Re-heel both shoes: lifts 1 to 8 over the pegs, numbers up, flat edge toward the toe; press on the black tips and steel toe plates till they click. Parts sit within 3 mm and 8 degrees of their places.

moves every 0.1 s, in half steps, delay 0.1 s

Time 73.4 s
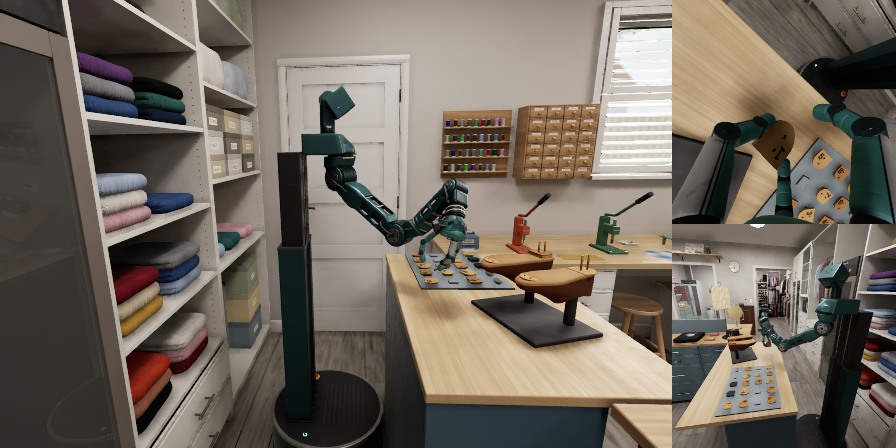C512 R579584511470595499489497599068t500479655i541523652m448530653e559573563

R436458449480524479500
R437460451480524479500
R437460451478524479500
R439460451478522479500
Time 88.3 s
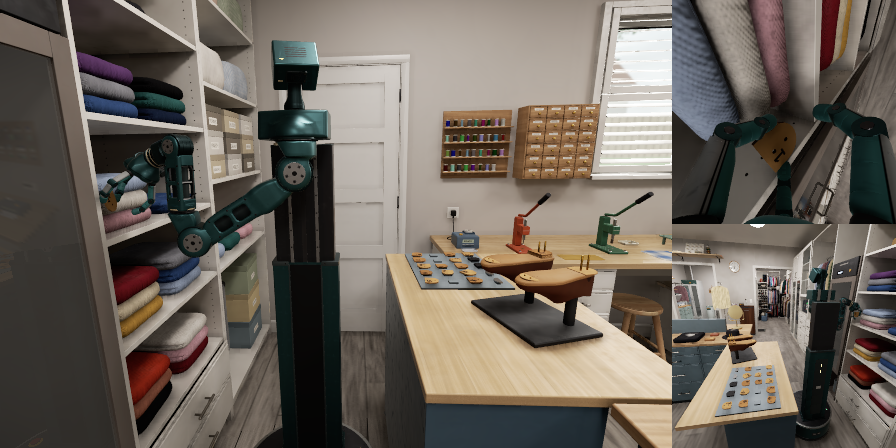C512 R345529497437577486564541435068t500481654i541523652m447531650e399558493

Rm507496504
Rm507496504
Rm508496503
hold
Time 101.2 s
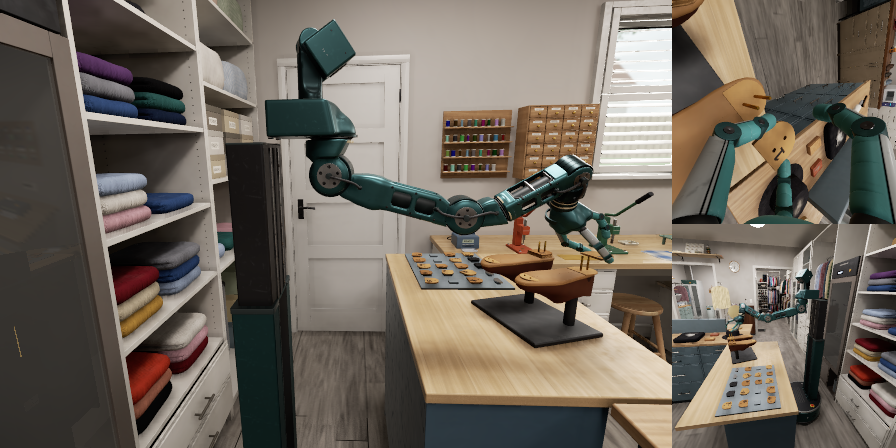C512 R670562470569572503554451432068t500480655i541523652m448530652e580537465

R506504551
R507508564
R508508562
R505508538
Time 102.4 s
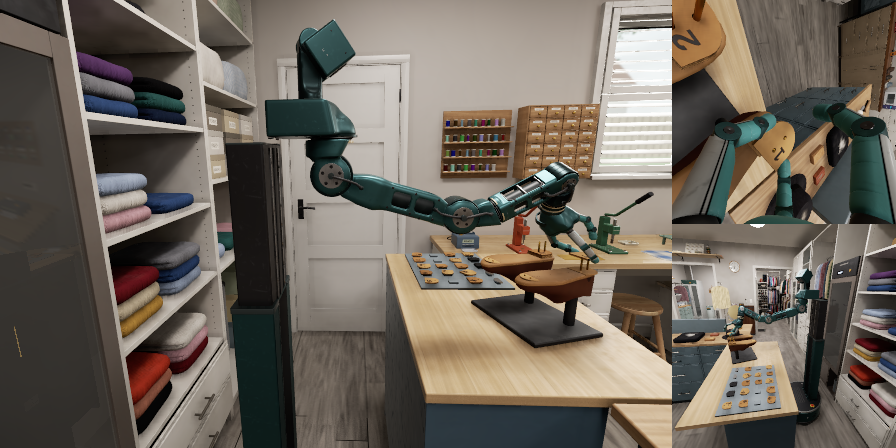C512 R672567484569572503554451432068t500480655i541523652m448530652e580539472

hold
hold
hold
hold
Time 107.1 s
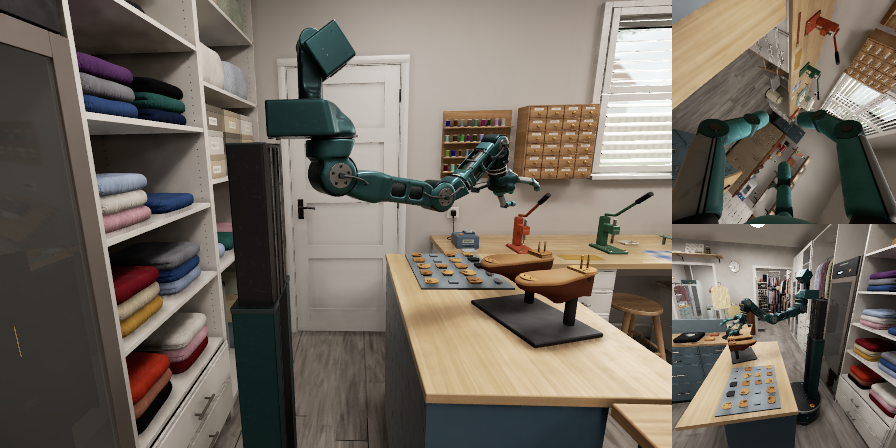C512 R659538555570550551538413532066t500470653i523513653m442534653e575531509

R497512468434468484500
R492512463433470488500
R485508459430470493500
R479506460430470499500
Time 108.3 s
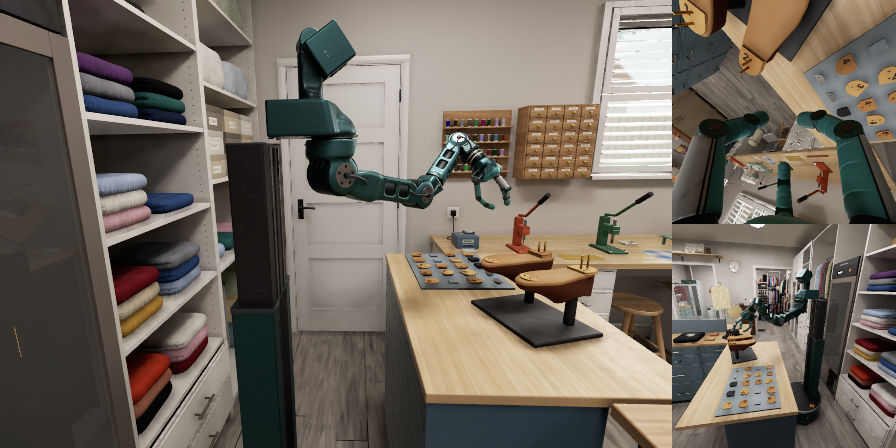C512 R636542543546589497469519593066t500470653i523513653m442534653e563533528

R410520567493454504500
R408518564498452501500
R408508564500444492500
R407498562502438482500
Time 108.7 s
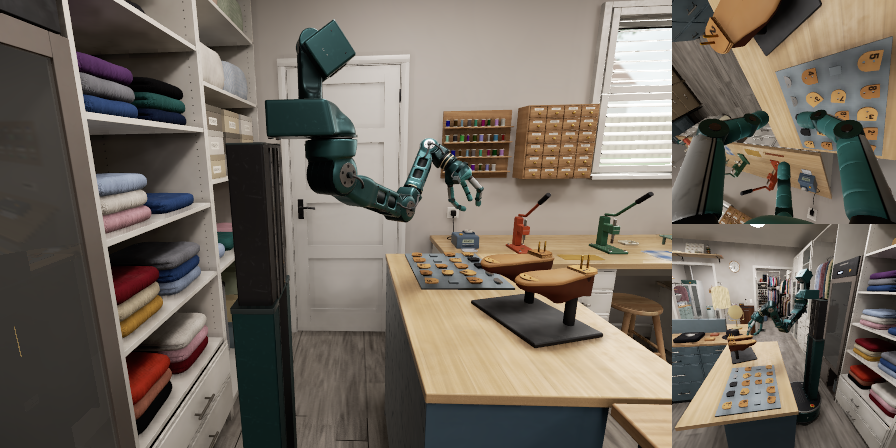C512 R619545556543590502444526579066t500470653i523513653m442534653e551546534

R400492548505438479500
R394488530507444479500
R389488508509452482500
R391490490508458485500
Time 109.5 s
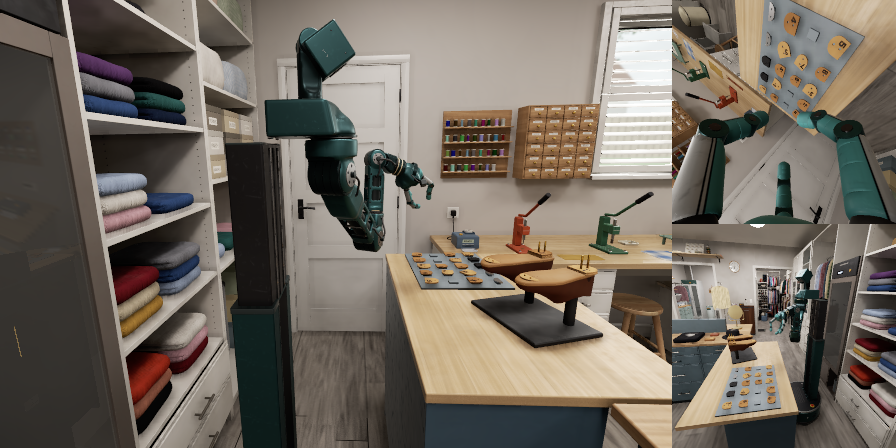C512 R577542566548577541413540527066t500470653i523513653m442534653e526569532

R502500500
hold
hold
hold
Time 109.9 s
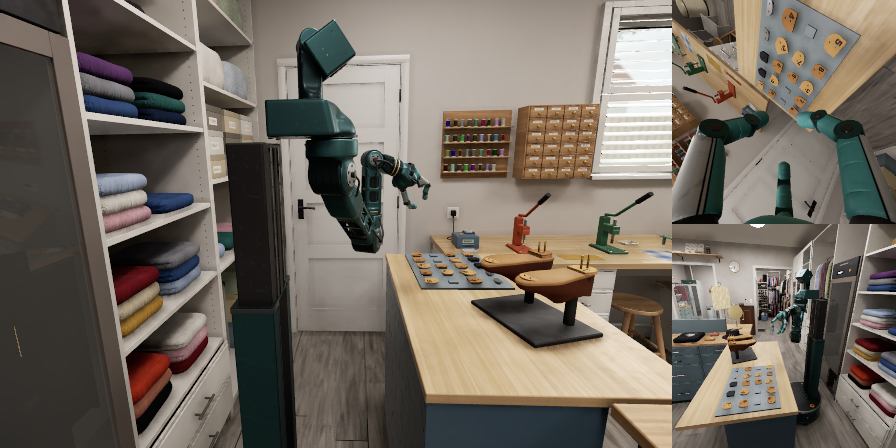C512 R574542565547576544412540524066t500470653i523513653m442534653e526570532

hold
R499500498
hold
hold
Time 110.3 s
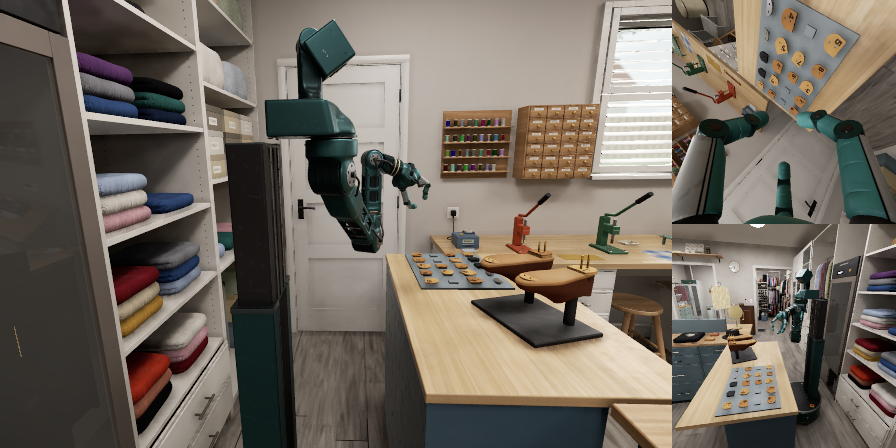C512 R574542565547576544412540524066t500470653i523513653m442534653e526570532

hold
R500494500
R500482500e500482502
R500464500e500464502
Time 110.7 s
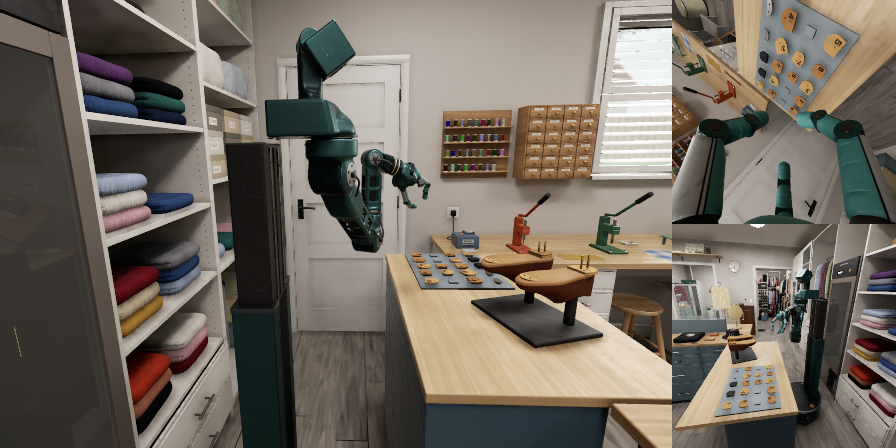C512 R573541564547577544412540524066t500470653i523513653m442534653e526569532

R500452500e500454502
R500452500e500452502
R500460500e499458498
R500474500e495472495
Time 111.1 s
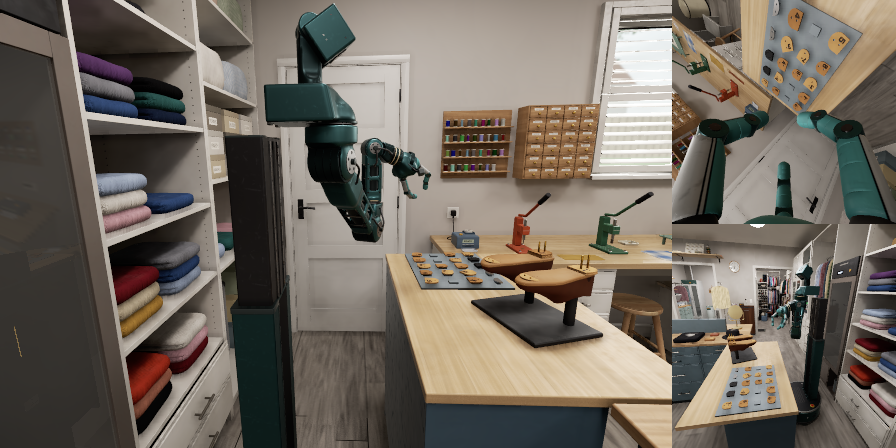C512 R573531565547577544412540524066t500470653i523513653m442534653e526561533

hold
hold
hold
hold
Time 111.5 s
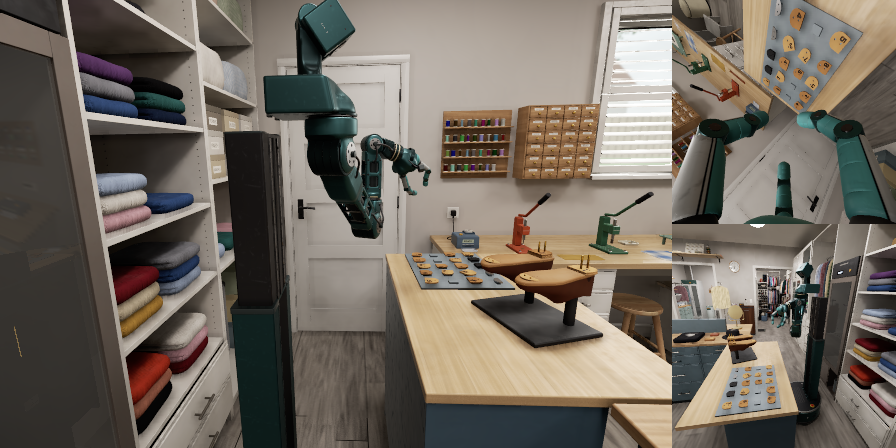C512 R573530565547577544412540524066t500470653i523513653m442534653e525557532

hold
B500500499
B500500495
B499500488
B499500480
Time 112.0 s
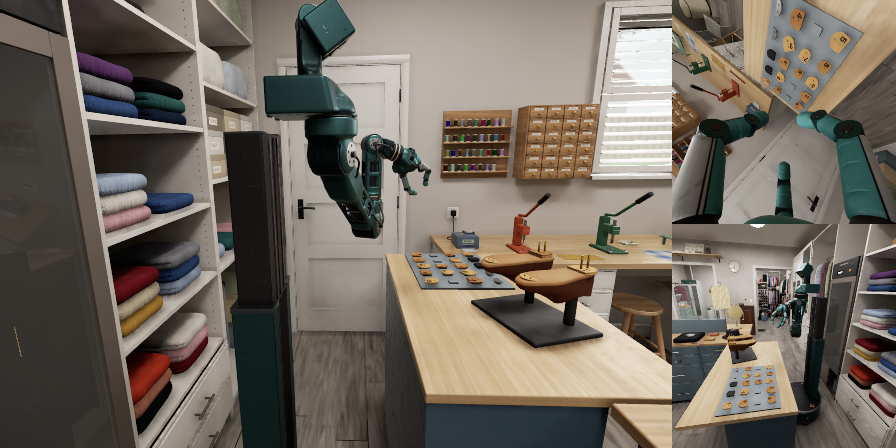C512 R574529564547576544412540524066t500470653i523513653m442534653e526557532

B498500473
R501500496 B498500466
B497500460
B497500454
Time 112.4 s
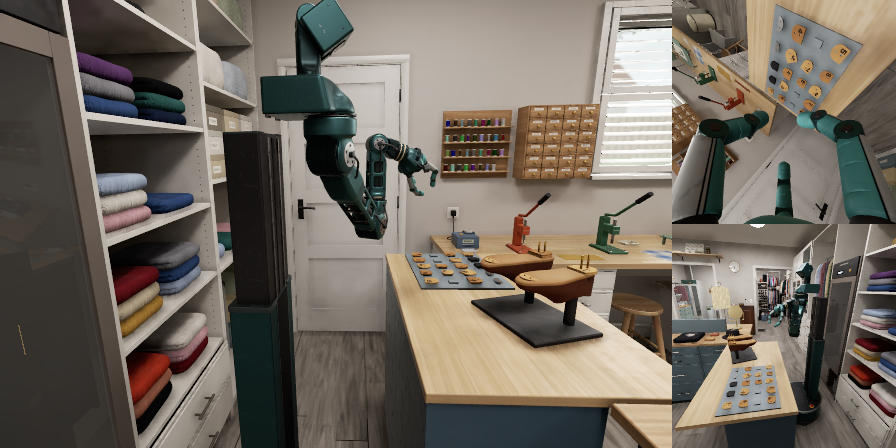C512 R579530557550576540414540531066t500470653i523513653m442534653e529557528

B496500449
B496500443
R500498500 B496500438
B496500433
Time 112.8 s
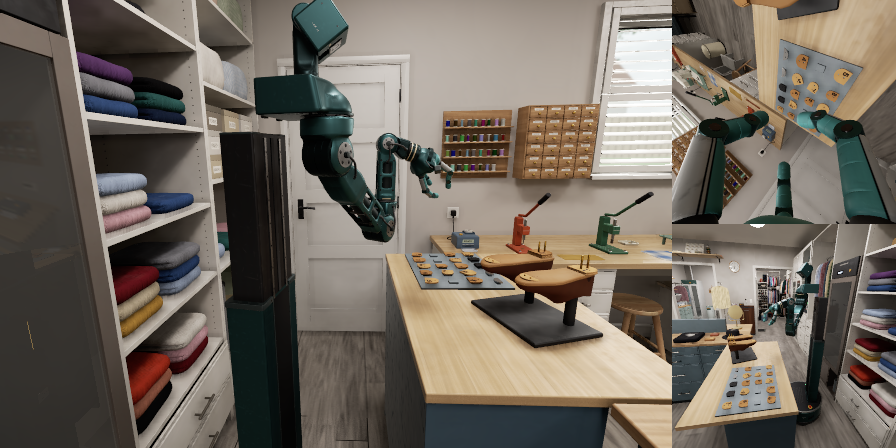C512 R589530541556576533419540543066t500470653i523513653m442534653e535557521

R502500498 B495500429
B495500424
B495500421
B495500418
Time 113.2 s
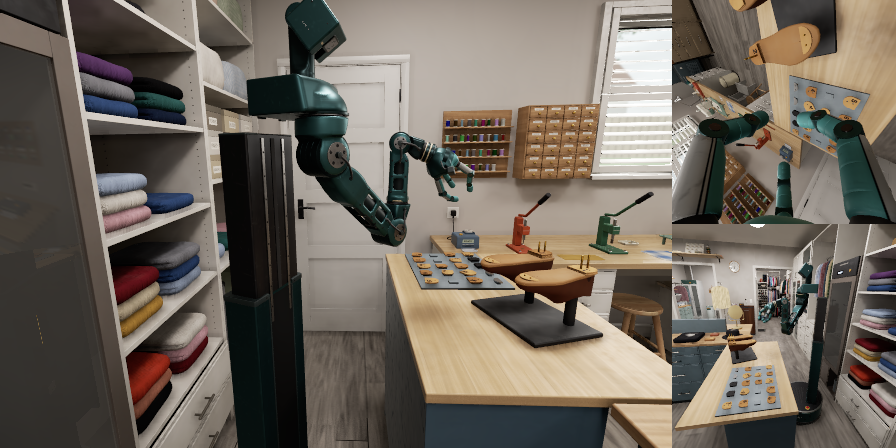C512 R597530521560577522428540557066t500470653i523513653m442534653e541557508

R500500498500502500500 B494501416
B494501414
R498498501 B494501413
B495501412
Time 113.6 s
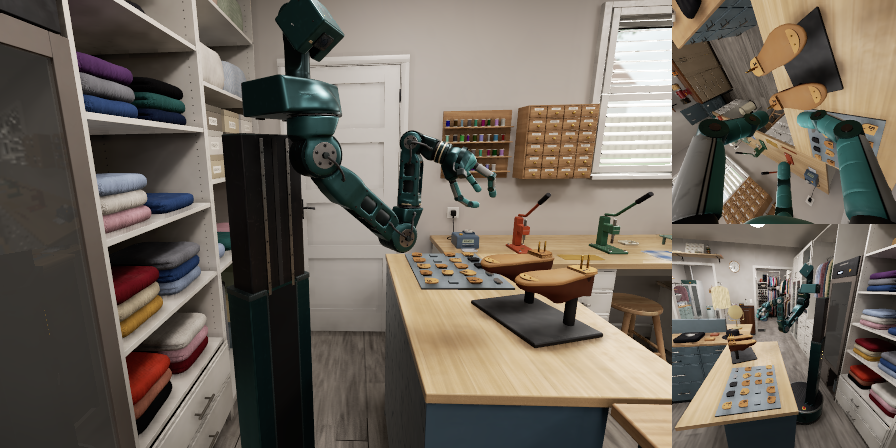C512 R602530487564577505447540574066t500470653i523513653m442534653e545557492

B494501412
B494501413
B494501415
B495501415
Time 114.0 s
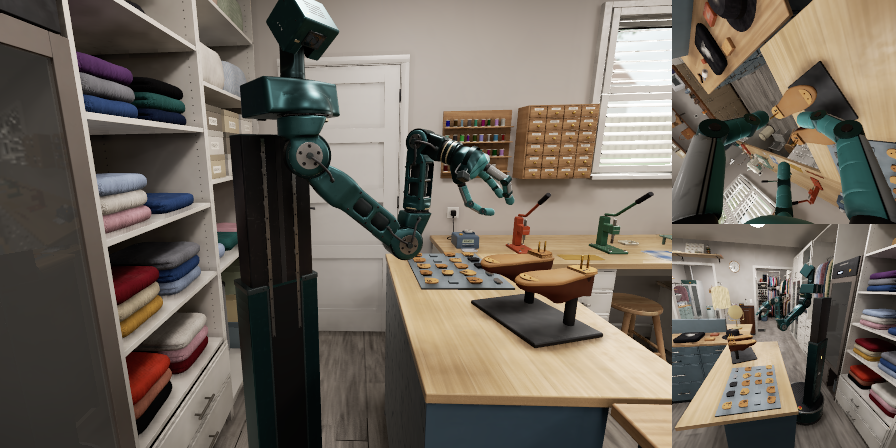C512 R599529456563577488467540586066t500470653i523513653m442534653e544557476

R500500500 B495501417
B495501421
B495501424
B495501427
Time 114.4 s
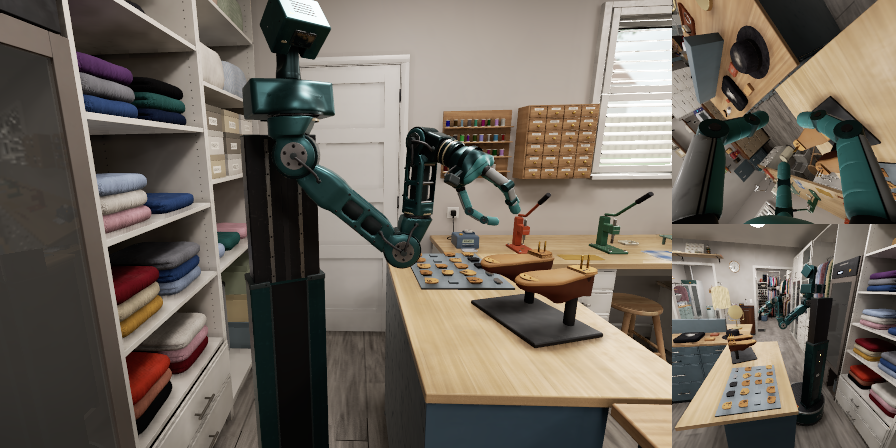C512 R588529428559577473489540591066t500470653i523513653m442534653e540557460

B496501432
B496501437
B496501442
R502500501 B496500447
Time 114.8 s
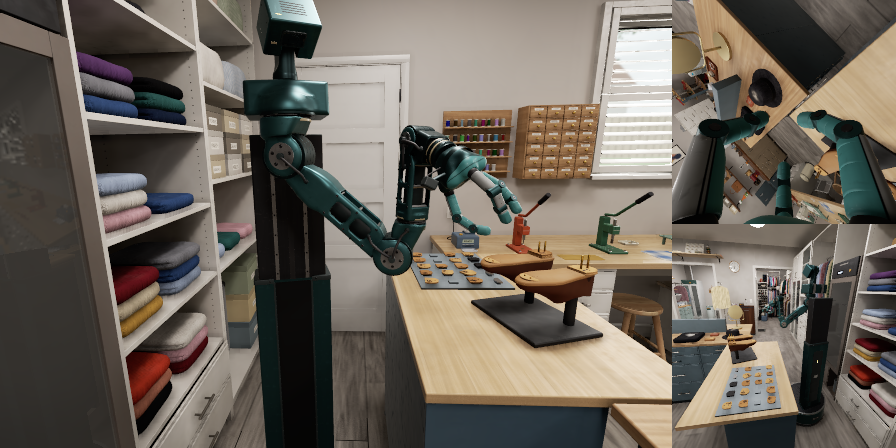C512 R576529409553577463506540591066t500470653i523513653m442534653e534557448

R501500503 B497500453
B498500459
B498500465
B498500472
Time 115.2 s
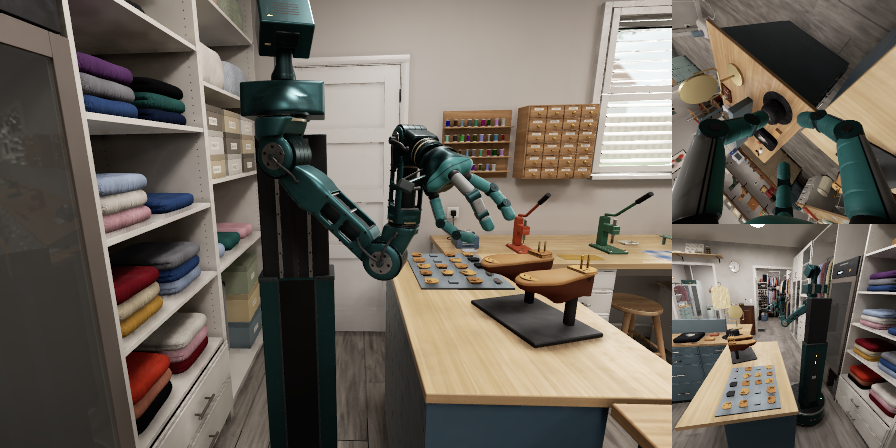C512 R562529395546576455521540589066t500470653i523513653m442534653e528557441

B499500479
R501500502 B500500486
R501500502500498500500 B500500492
R502500500 B497500497
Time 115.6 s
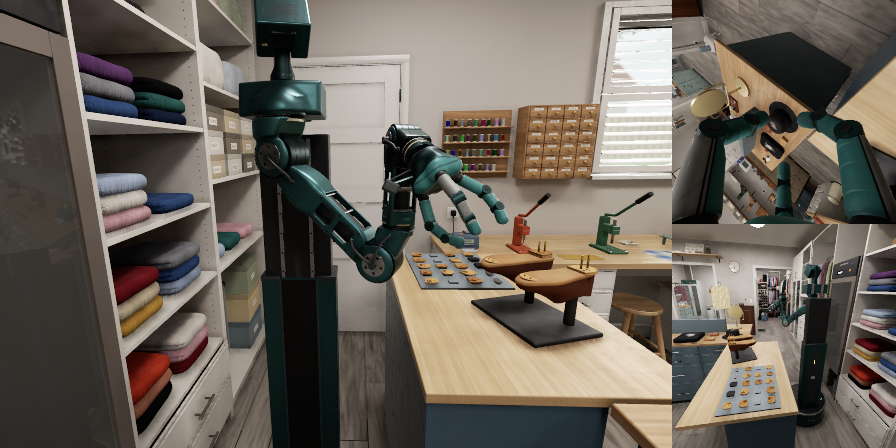C512 R556529389543576452526540588066t500470653i523513653m442534653e525557438

B488500500
B476500501
B465500502
B455500503
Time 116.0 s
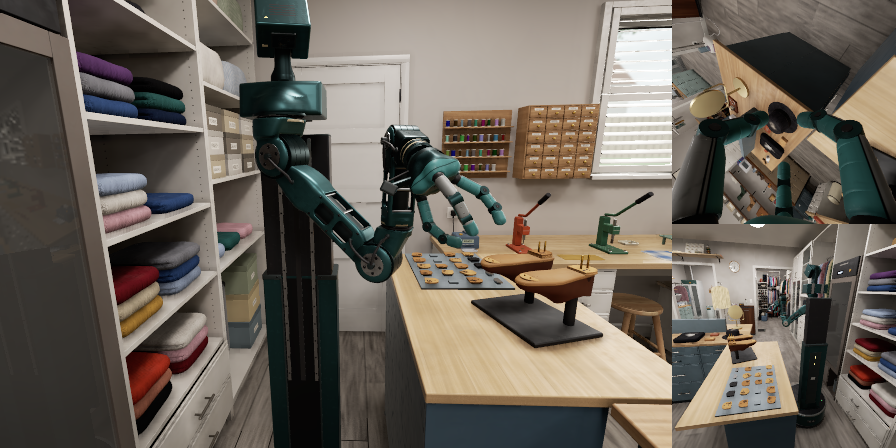C512 R556530392543577452526540588066t500470653i523513653m442534653e525557442

B446500503
B438500502
B434500502
B433500501
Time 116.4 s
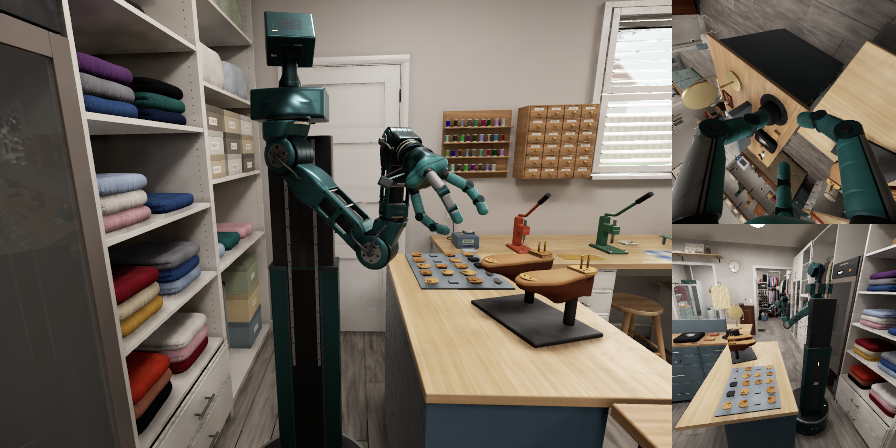C512 R557530415543577452526540588066t500470653i523513653m442534653e526557464

B432500501
B434500500
B438500500
B445500500
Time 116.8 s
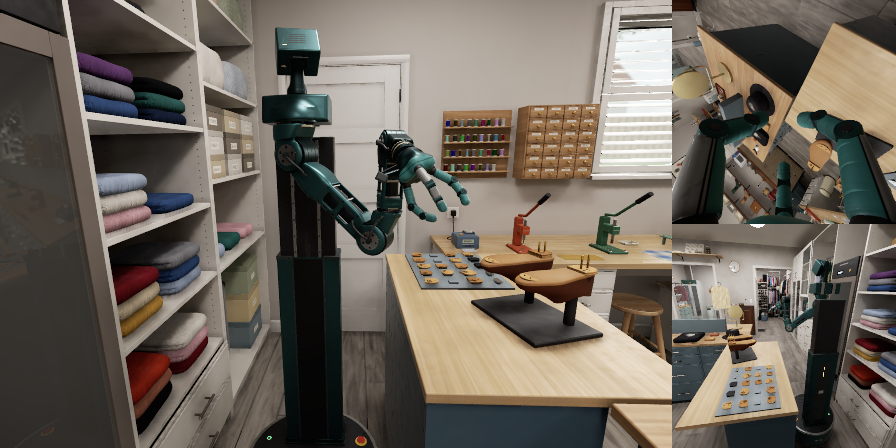C512 R559529444543576452526540588066t500470653i523513653m442534653e528557492

B452500500
B462500500
B473500500
B485500500
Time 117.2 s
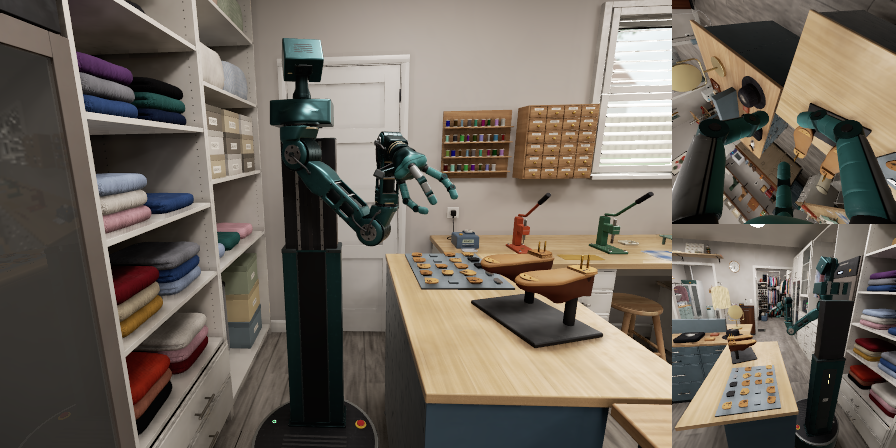C512 R560529465543576452526541588066t500470653i523513653m442534653e529557513

B495500501
B501500505
B502500511
B502500518
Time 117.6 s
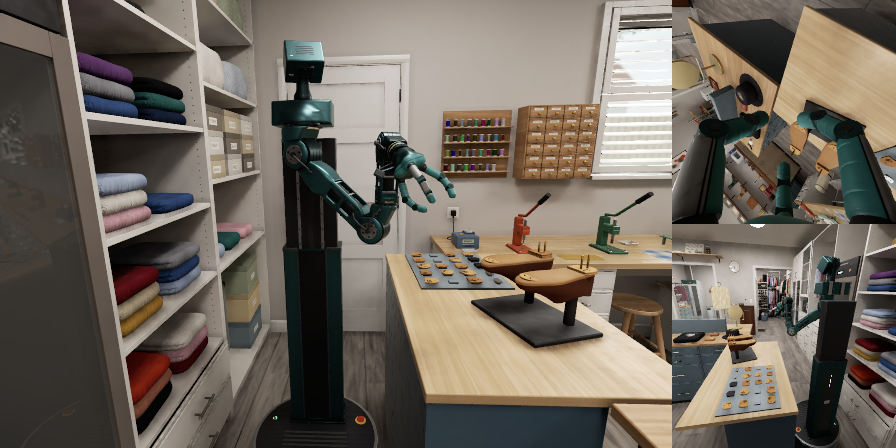C512 R561529469544576452525540588066t500470653i523513653m442534653e530557517

B501500526
B502500533
B502500540
R502500501 B503500546
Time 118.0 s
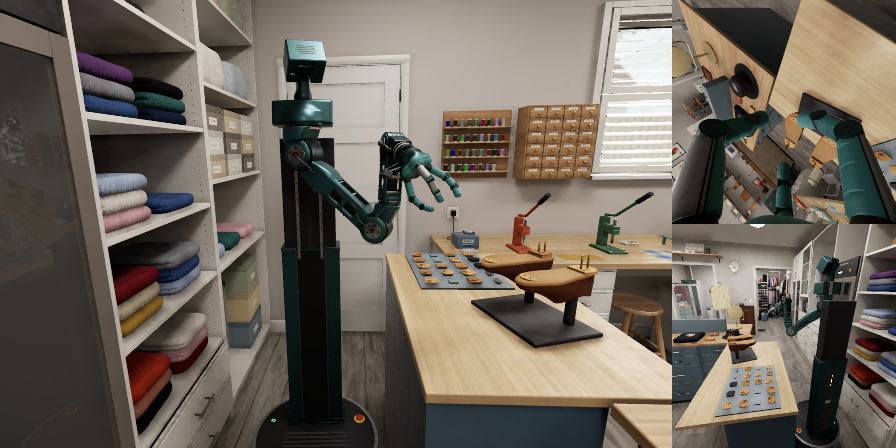C512 R568529475547577456519540590066t500470653i523513653m442534653e533557521

B503500552
B504500557
B505500563
B505500568
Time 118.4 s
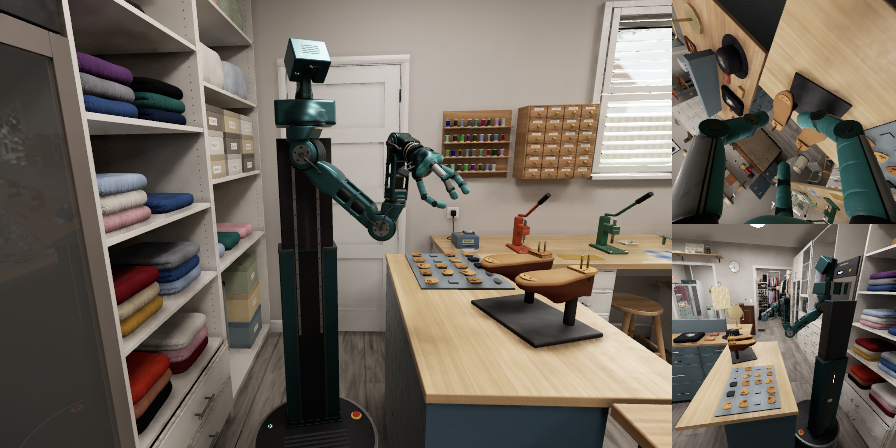C512 R581529488553577463505540591066t500470653i523513653m442534653e539557529

B505500572
R500500500 B505500576
B505500579
B505500581
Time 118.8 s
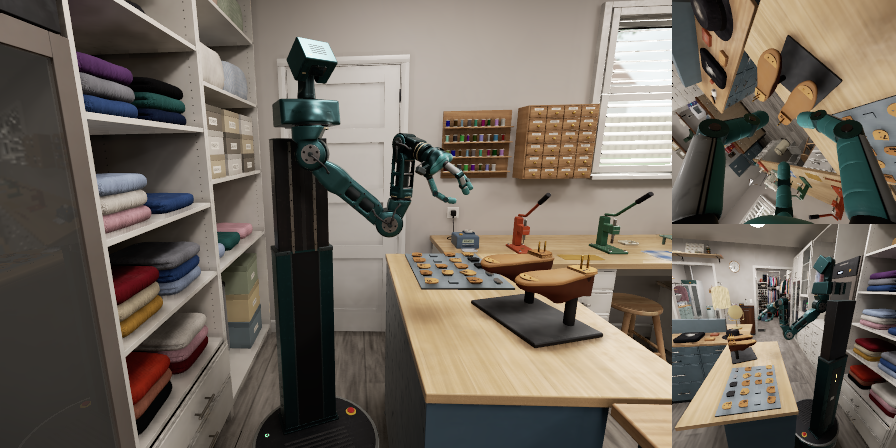C512 R593529507559577473489540591066t500470653i523513653m442534653e545557541

B505501584
B506501587
B506501587
R500500500 B506501588
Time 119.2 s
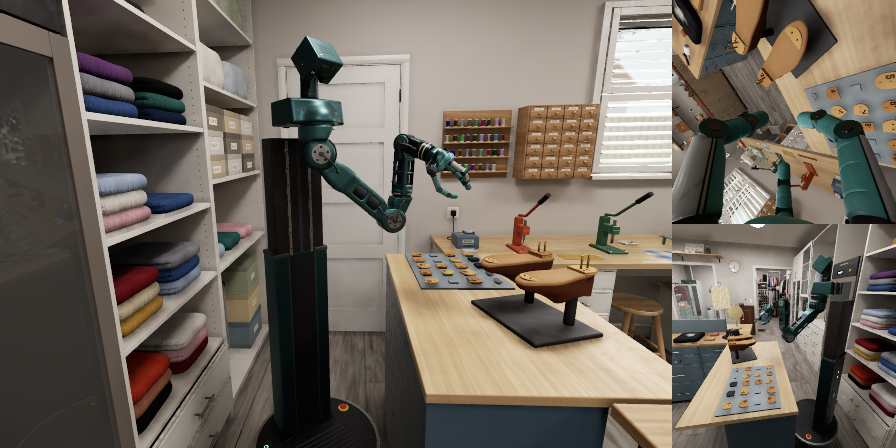C512 R604529539564577490465540585066t500470653i523513653m442534653e549557557

B506501587
B506501586
B506501585
B505501584
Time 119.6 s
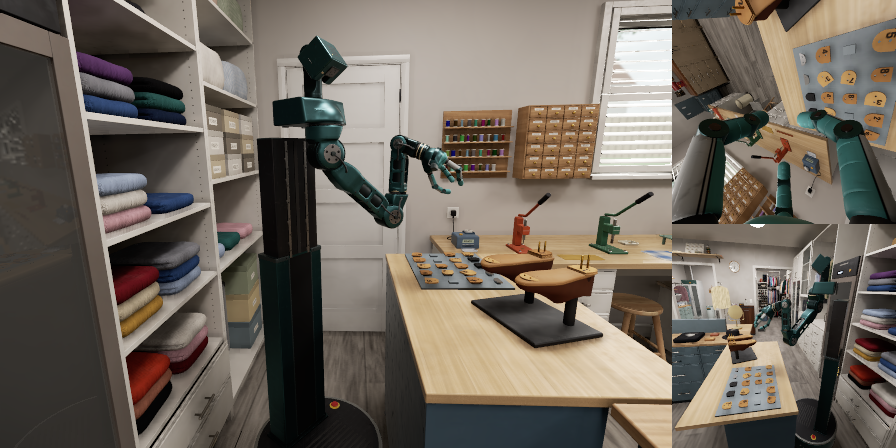C512 R607529566564577505447540575066t500470653i523513653m442534653e549557573

B505501581
B505501578
B505501575
B505501571
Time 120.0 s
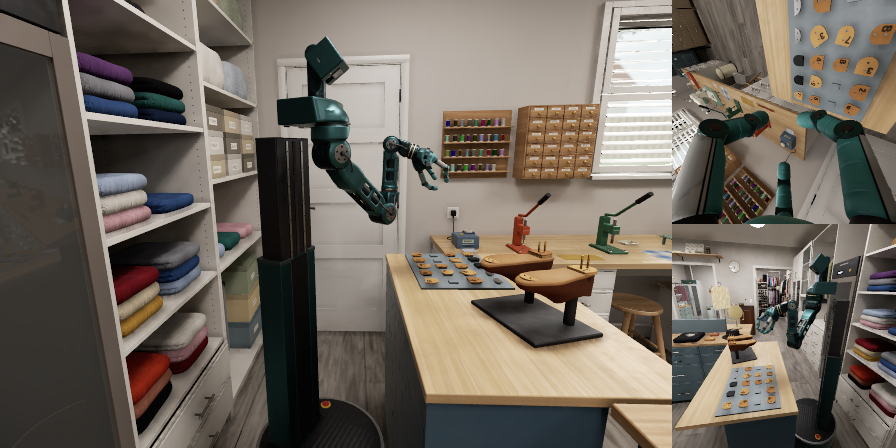C512 R602529599561577522429540557066t500470653i523513653m442534653e545557589

B504501566
B504501561
R500500498 B503501556
B503501550
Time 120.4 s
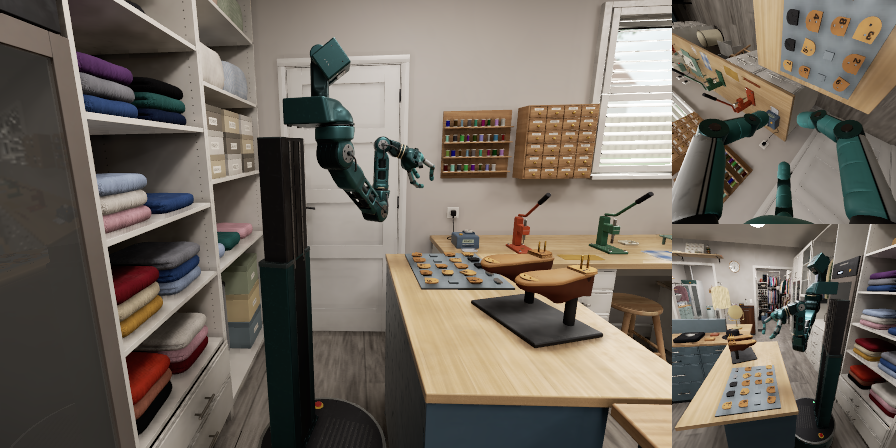C512 R593529622555577533419540542066t500470653i523513653m442534653e539557600

B503501545
B503501539
B502500532
B501500524
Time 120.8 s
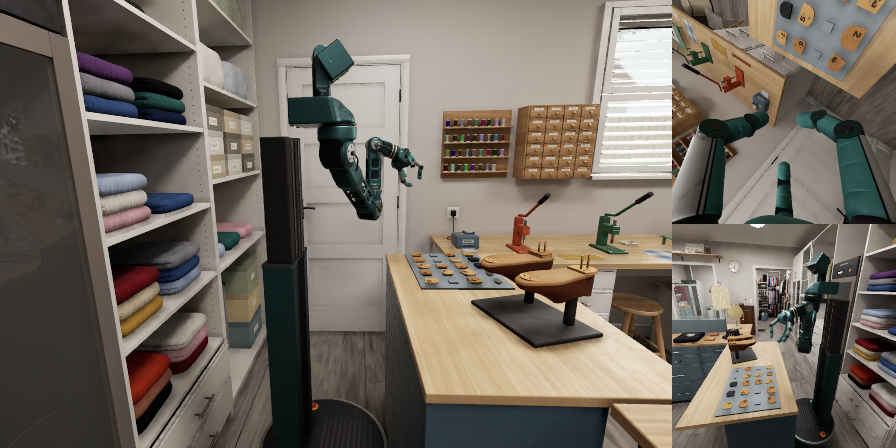C512 R584529636550577540414540531066t500470653i523513653m442534653e534557607

R500500498 B501500518
R501498496 B500500511
hold
hold
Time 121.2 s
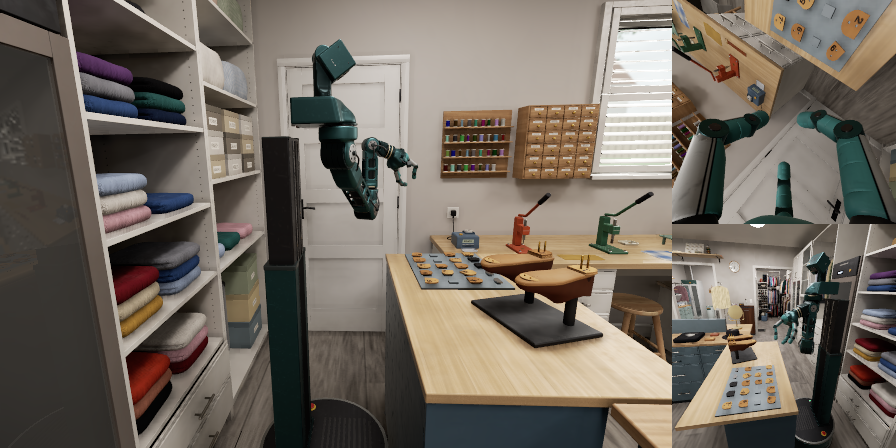C512 R580529641548577543412540526066t500470653i523513653m442534653e531557610

R500500500
hold
hold
Rt500485500i511506500m511493500
Rt500475502m518489501
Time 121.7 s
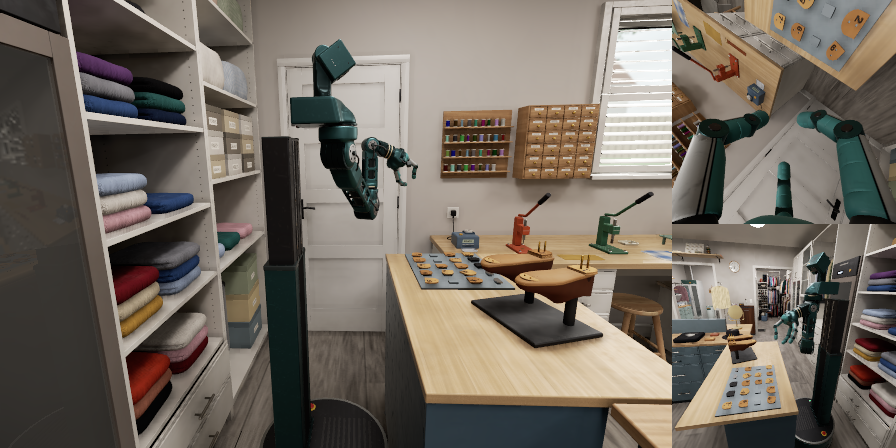C512 R580529641548577543412540526066t500470653i523513653m442534653e531557610

Rt500475501i511507500m518489500
Rt500479499i510506499m515491500
Rt500488498i507504500m514492500
Rm513493500
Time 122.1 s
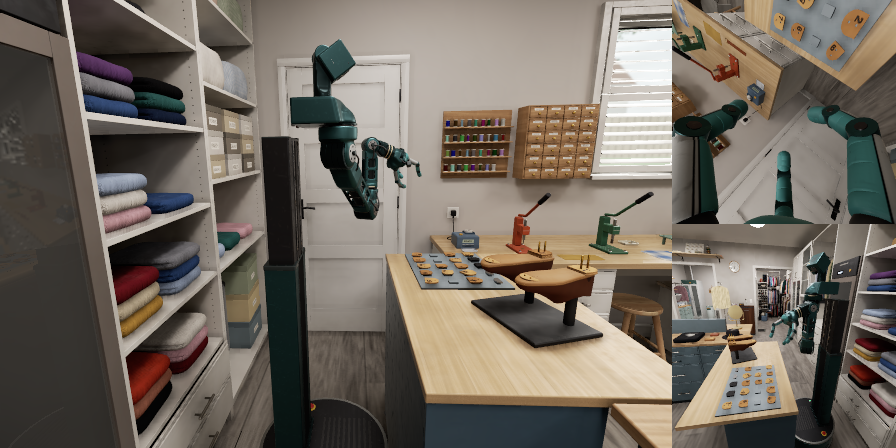C512 R580529641548577543412540526080t500441653i537521653m462522653e531557610

Rm512493499
Rm509495499
hold
hold
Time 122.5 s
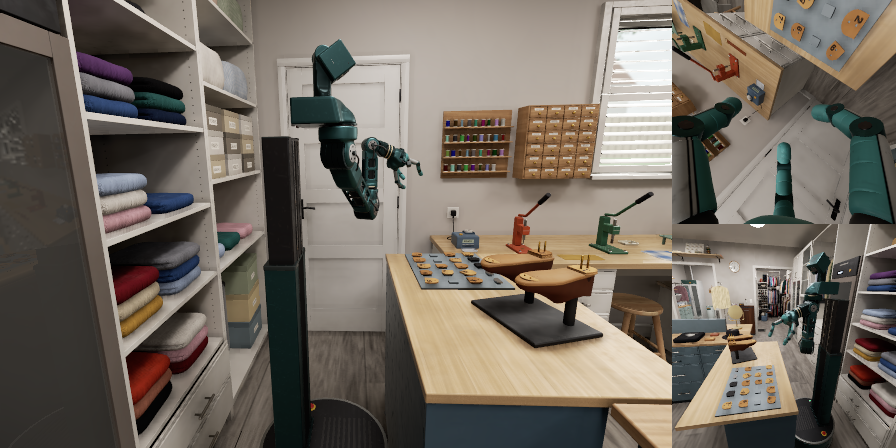C512 R580529641548577543412540526075t500437652i539523653m475515652e531557610

R503528486493502505500
R506556473485502511500
R512576464478502518500
R515584460473504521500
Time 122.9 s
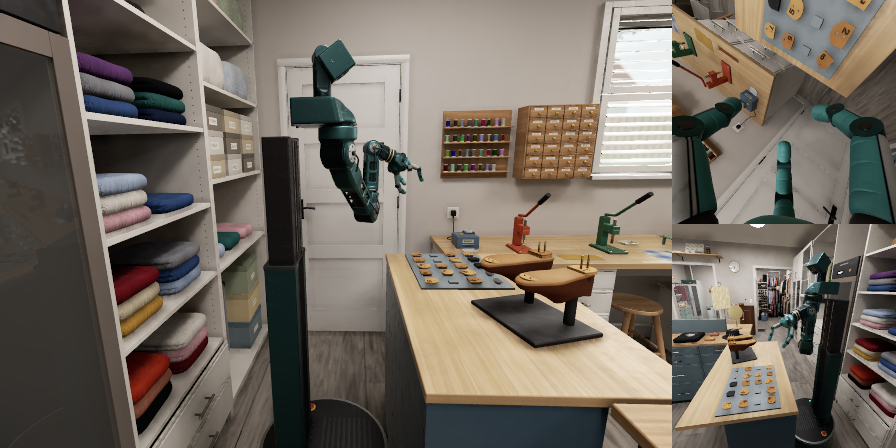C512 R580537638544582537410537524074t500437652i539523653m476514652e531560607

R521582462469504522500
R524576466467504519500
R525572471467504519500
R523572472467504519500
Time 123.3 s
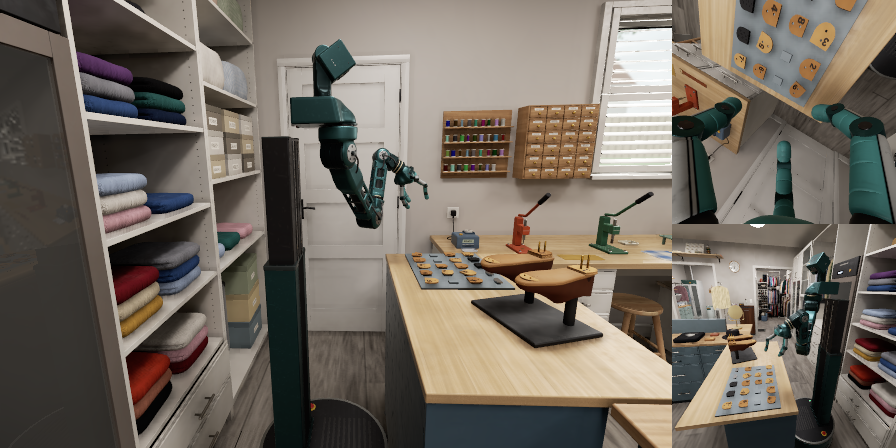C512 R584554629532593516406528519074t500437652i539523653m477514652e533565600

R521570472469502520500
R518568473469502520500
R514568472470504522500
R512570472470506522500
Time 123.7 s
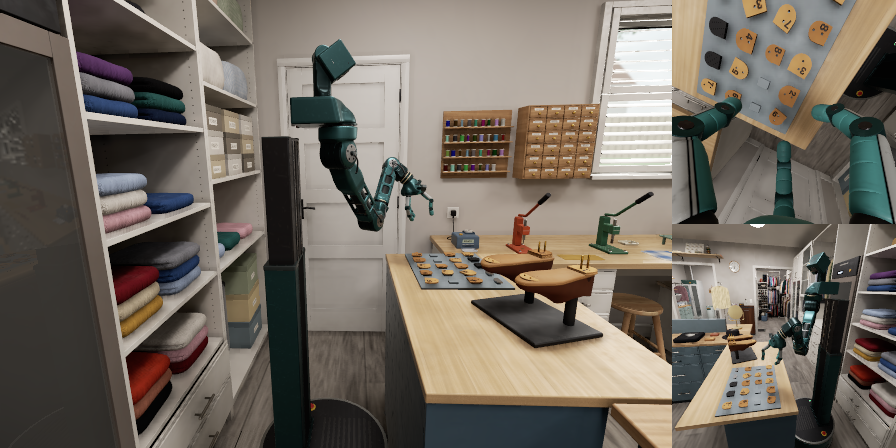C512 R588569623517598493403518516074t500437652i539523653m477514652e535566596

R508572471470506524500
R505572470472504525500
R499570469474506525500
R497570467474508525500
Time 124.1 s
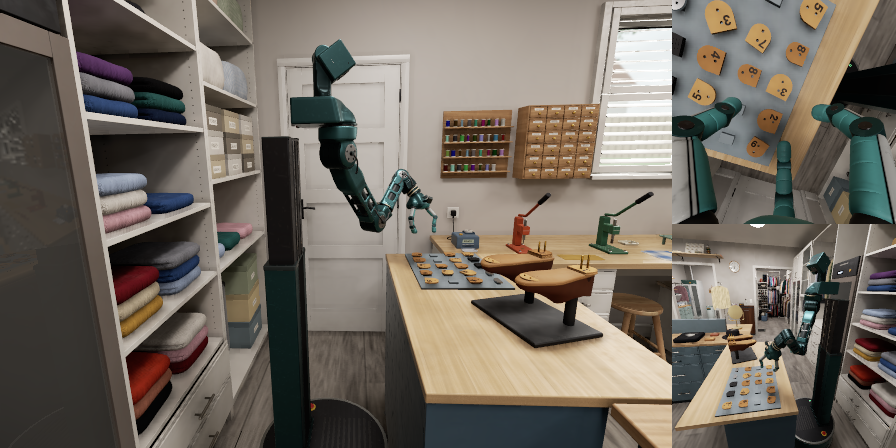C512 R589585616498596472402503517074t500437652i539523653m477514652e537567594

R494572464474508525500
R492574463476508525500
R496572464479508520500
R501566467482506515500
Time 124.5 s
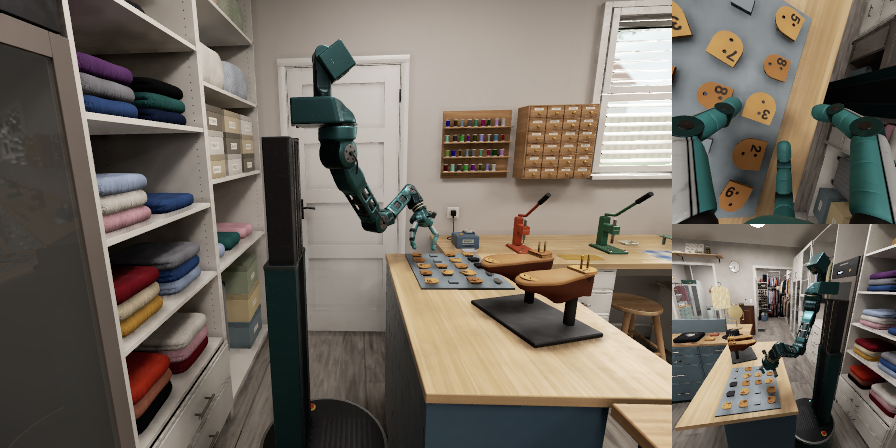C512 R587600608479587455404489524074t500437652i539523653m477514652e539567592

R502542480490502508500
hold
R500500500
hold
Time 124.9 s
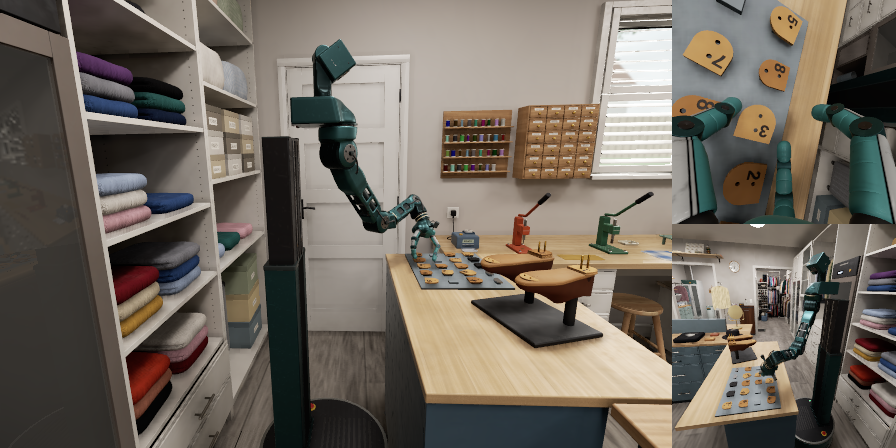C512 R587607604473583450405485527074t500437652i539523653m477514652e540567591

R500504500
R500524502
R500546502
R500544500
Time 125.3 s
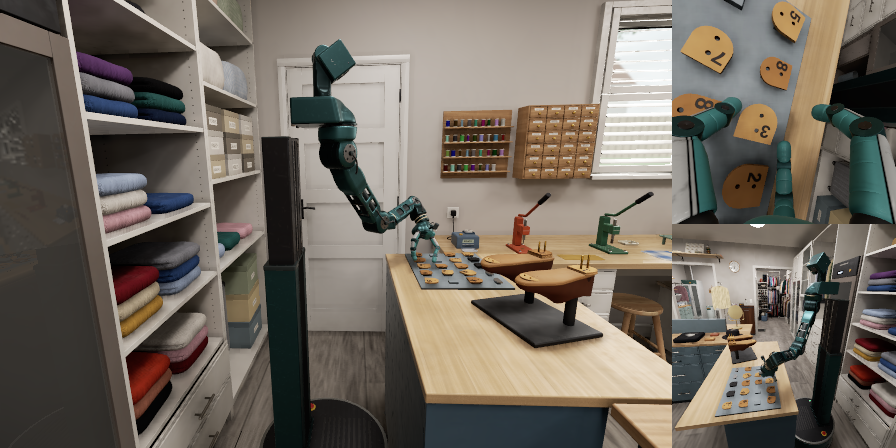C512 R587610605474583450405486527074t500437652i539523653m477514652e540567591

R500530500
R500514500
hold
hold
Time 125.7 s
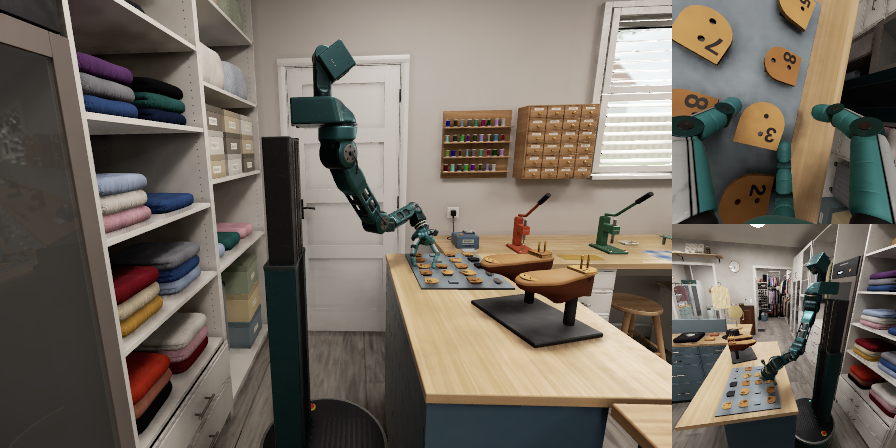C512 R587616605474583450405486526074t500437652i539523653m477514652e539567591

hold
hold
hold
R502500500
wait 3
Rt500507500m508495500
hold
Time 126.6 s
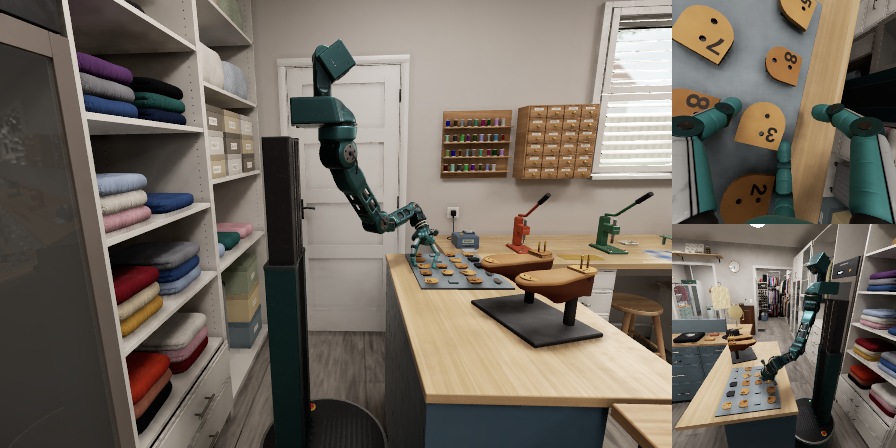C512 R587616605474583451405486526073t500437652i539523653m477513652e539567591

hold
Rt500504500m505497500
Rt500506500m507496499
Rt500508500m509495498
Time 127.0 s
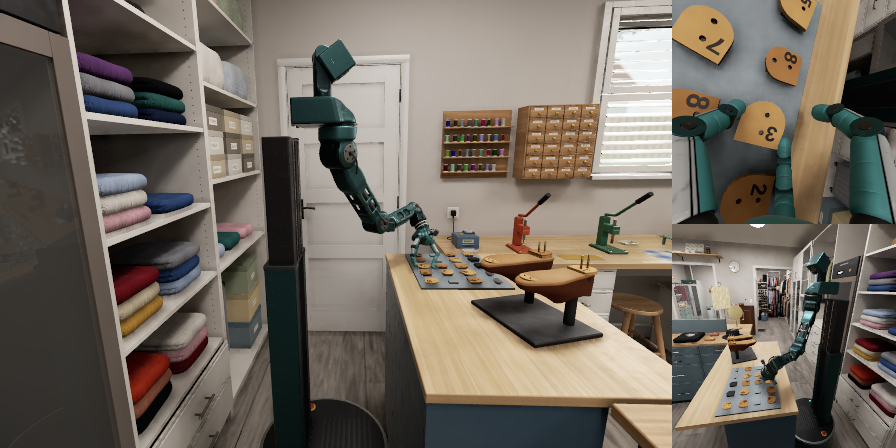C512 R587616605474583451405486526066t500442652i539523653m482510654e539567591

Rt500510500m511494496
Rt500512499m511494494
Rt500514499
hold
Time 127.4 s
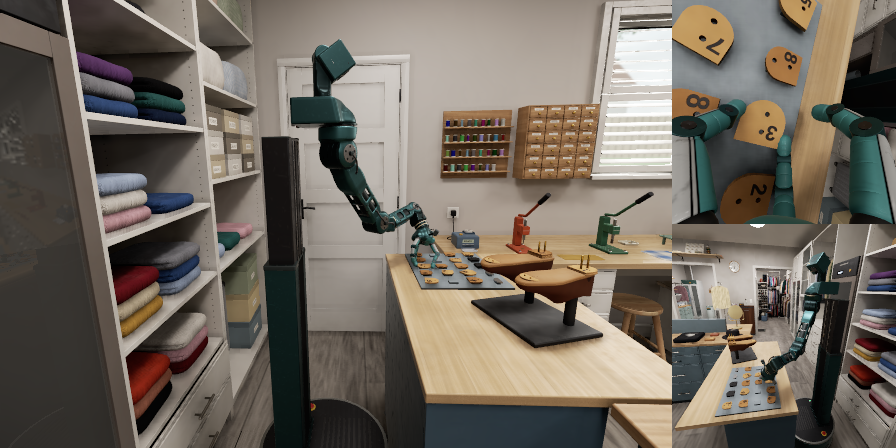C512 R587616605474583451405486526064t500442652i539523653m484509653e539567591

hold
R510472494500506500500
R521444486500516500500
R545438473502538498500
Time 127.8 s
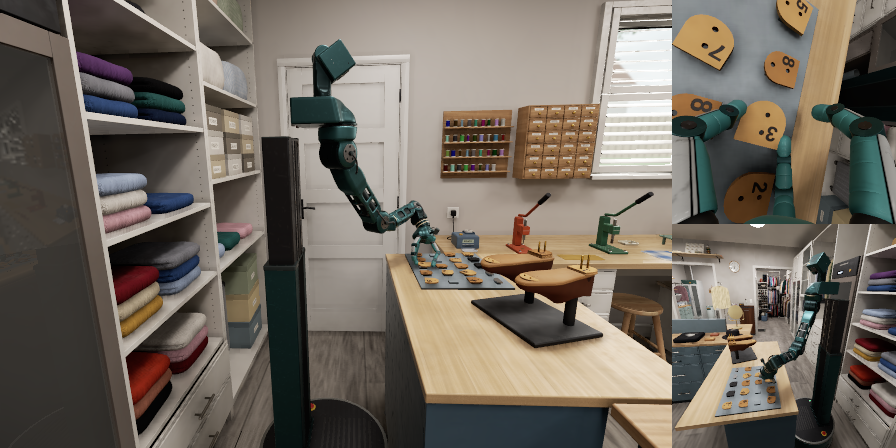C512 R589612604472583451405486529064t500443652i539523653m484509653e540567591

R564450459503558497500
R582464455508568490500
R587476458512568482500
R584484465517568477500
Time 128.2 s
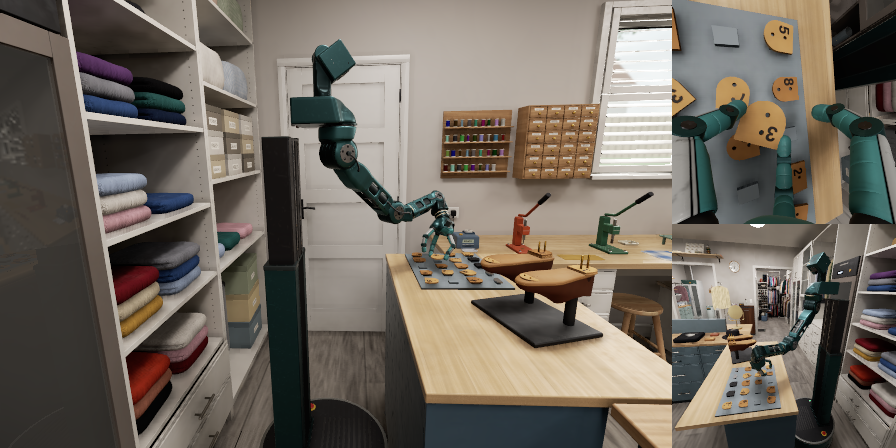C512 R602603597460587470424488564064t500443652i539523653m484509653e555557590

R576488472520566476500
R570492481524564475500
R566494490526562475500
R562492499528562477500
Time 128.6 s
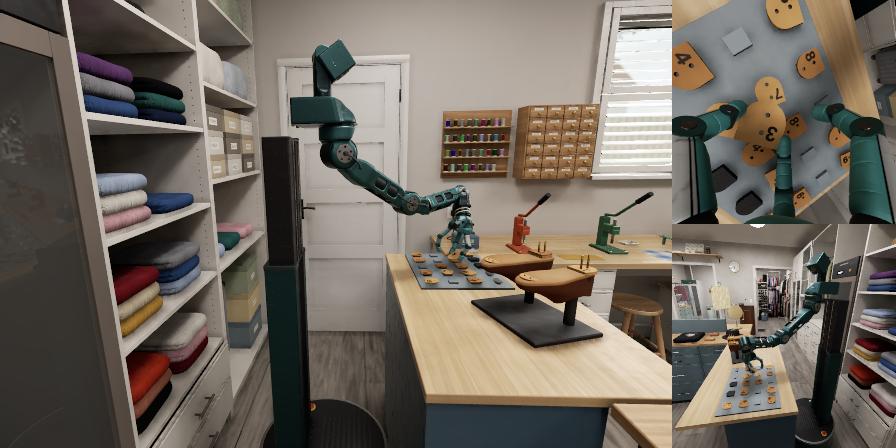C512 R618601592469595502460485591064t500443652i539523653m484509653e568547583

R560490505529564480500
R559488511531564480500
R557484513533564483500
R554478514534564487500
